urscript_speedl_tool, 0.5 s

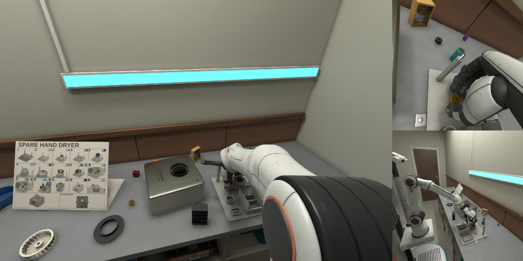R 153 603 587, 1 100 -1, 28 0 96, 28, tips 21 42 177, 34 91 178, 9 91 178, -14 57 92, -31 57 82. Base. Camera 649, 0 47 88, 100 0 0

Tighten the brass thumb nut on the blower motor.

speedl(in_tool([-0.002, 0.000, 0.000, 0.01, 0.00, -0.44]), a=5)
rq_move(203)
set_thumb([0.000, 0.000, 0.000])
set_index([-0.002, 0.001, 0.000])
set_middle([0.001, -0.002, 0.002])
set_ring([0.000, 0.001, 0.004])
set_little([0.003, -0.004, 0.004])
set_base([0.000, 0.000, 0.000])
